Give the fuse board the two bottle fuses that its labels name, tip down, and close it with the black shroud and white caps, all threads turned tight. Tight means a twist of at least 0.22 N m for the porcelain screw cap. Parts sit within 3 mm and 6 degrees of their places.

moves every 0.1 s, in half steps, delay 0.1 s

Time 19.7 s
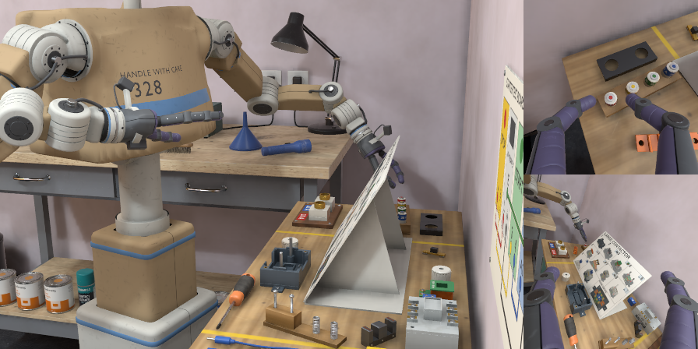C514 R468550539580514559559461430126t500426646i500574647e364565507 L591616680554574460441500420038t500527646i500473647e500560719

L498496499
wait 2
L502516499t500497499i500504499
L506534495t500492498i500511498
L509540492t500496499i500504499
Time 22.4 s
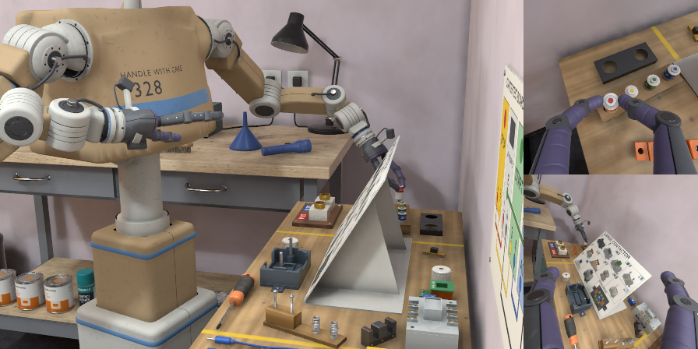C514 R468550539580514559559461430126t500426646i500574647e364565507 L592617678554574460440500420016t500517645i500484646e501562718

L406472485
L401476481499504502500
L402480480499504502500e429502523
L402482478e428502518
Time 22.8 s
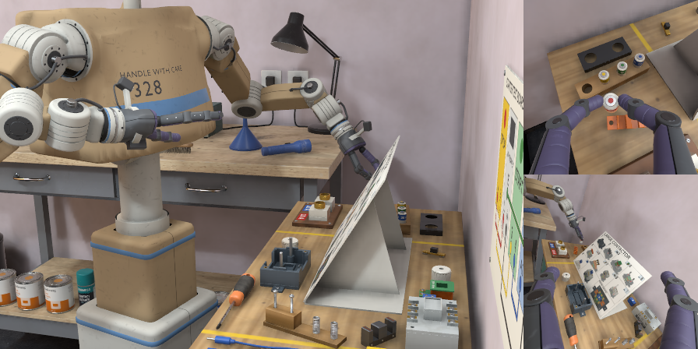C514 R467549539580514559559461430126t500426646i500574647e364565507 L574612675553574459438500421016t500517645i500484646e487563724

L400484477498504499500e425502513
L405488476500504500500
L415490477500504500500
L435492481
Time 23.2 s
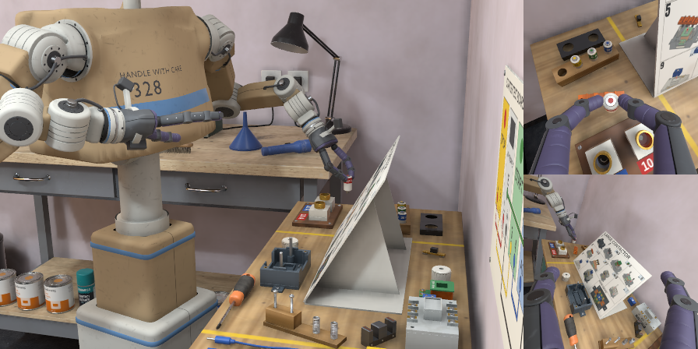C514 R467550539580514559559461430126t500426646i500574647e364565507 L553609670552574458437500423016t500517645i500484646e471564727

L458494488
L483496495
hold
hold
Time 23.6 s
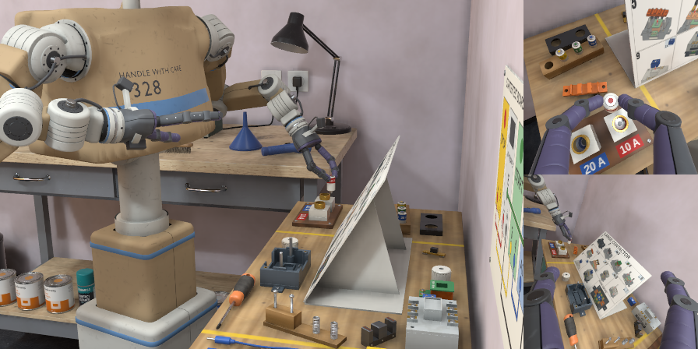C514 R467550539580514559559461430126t500426646i500574647e364565507 L544608667552574457436500423016t500517645i500484646e464564726

L498498501
L493498502
L480504505
L465512506
